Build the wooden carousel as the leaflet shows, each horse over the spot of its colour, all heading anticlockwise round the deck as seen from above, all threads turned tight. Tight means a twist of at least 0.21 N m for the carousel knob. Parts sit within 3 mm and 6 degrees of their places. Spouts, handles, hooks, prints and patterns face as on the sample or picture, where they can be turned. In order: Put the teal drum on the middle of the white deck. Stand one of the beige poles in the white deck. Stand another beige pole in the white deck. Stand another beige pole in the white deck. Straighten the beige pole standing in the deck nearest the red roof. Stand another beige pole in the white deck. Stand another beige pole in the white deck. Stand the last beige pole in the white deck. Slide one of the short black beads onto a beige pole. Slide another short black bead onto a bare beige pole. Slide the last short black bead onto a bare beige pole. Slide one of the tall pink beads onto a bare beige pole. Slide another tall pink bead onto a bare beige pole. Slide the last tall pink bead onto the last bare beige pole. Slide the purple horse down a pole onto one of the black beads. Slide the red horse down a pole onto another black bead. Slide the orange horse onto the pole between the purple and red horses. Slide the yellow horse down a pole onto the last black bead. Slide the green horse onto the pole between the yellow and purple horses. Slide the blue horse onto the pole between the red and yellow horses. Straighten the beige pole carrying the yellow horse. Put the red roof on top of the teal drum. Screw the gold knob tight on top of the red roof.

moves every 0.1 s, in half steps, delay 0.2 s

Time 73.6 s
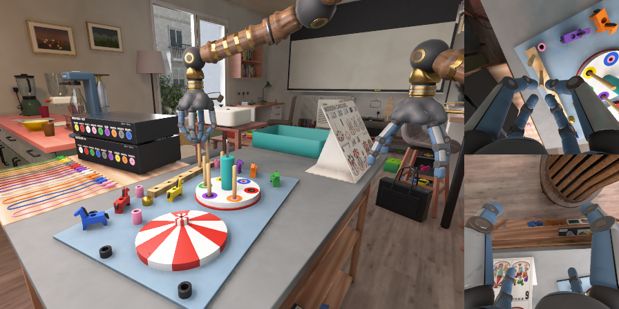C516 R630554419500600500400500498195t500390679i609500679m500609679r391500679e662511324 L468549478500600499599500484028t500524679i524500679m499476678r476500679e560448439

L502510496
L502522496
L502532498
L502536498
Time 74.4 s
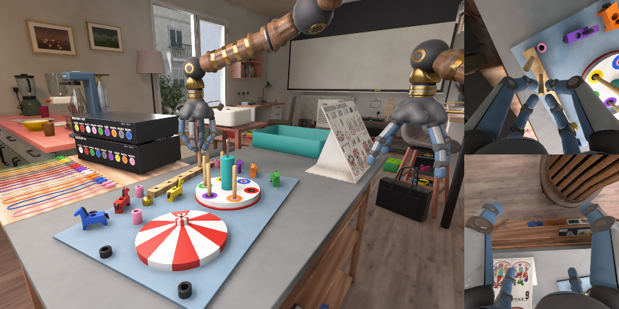C516 R630554419500600500400500498195t500390679i609500679m500609679r391500679e662511324 L468558477500600500599500485028t500524679i524500679m499476678r476500679e557453436

hold
hold
Lt500495500i496500500m501504501r506500500
hold
Lt500495500i495500500m500504500
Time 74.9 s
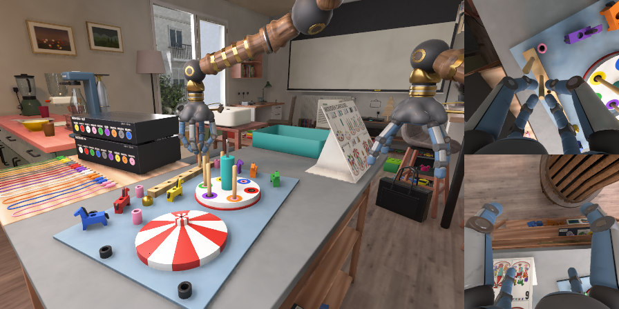C516 R630554419500600500400500498195t500390679i609500679m500609679r391500679e662511324 L468560478500600500599500484028t500524679i524500679m499476678r476500679e557452436

Lt500495500i495500500m500506499r506500499
Lt500495500i495500500m500506499r506500499
Lt500495500i495500500m500505500r506500500
Lt500495500i495500500m500505500r505500500
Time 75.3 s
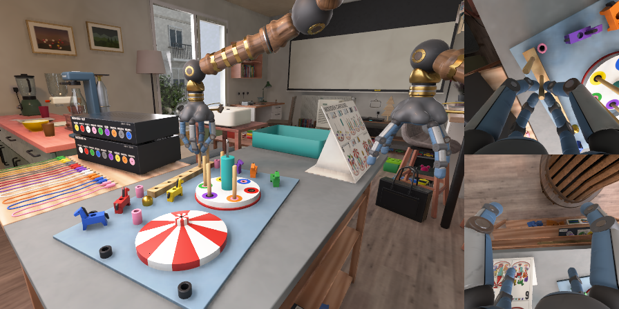C516 R630554419500600500400500498195t500390679i609500679m500609679r391500679e662511324 L468560478500600500599500484018t500518679i519500679m500480679r482500679e557452436

Lt500495500i495500500m500505500r505500500
Lt500496498i494500497m500506497r506500497
Lt500488492i481500488m500518488r519500488
Lt500480485i470500478m500530478r530500477
